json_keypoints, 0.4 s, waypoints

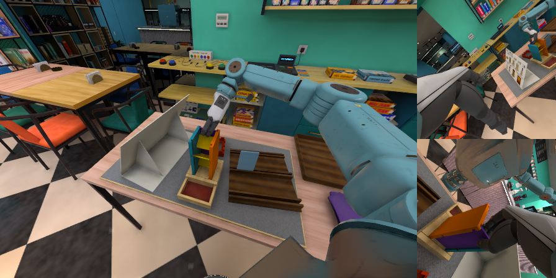R 521 -228 988, 23 30 -93, -67 74 8, 14, tips 15 32 124, 21 61 126, 4 61 125. L 540 412 1304, 4 -10 -99, -70 71 -10, 96, tips 15 12 123, 21 -106 124, 4 -106 125. Base. Head -28 42. Camera 164 -39 1315, 66 -35 -67, -47 -88 0
{"right": {"points": [494.4, -265.1, 1099.5, 532.8, -241.2, 987.0, 509.9, -215.7, 989.8], "thumb": [15.2, 31.9, 124.4], "index": [20.8, 61.2, 125.7], "middle": [4.1, 61.3, 125.2]}, "left": {"points": [534.5, 424.7, 1423.3, 498.9, 453.3, 1298.1, 580.3, 371.6, 1310.0], "thumb": [15.2, 12.0, 123.1], "index": [21.2, -105.7, 124.2], "middle": [4.1, -106.2, 125.3]}, "base": [0.0, 0.0, 0.000], "head": [-0.489, 0.734]}

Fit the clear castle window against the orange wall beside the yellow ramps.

{"right": {"points": [485.1, -276.5, 1145.1, 524.5, -254.6, 1032.3, 498.7, -226.3, 1035.3], "thumb": [15.2, 29.9, 124.4], "index": [20.8, 64.2, 125.7], "middle": [4.1, 63.3, 125.2]}, "left": {"points": [534.4, 425.0, 1423.1, 498.8, 453.6, 1297.9, 580.2, 371.8, 1309.8]}}
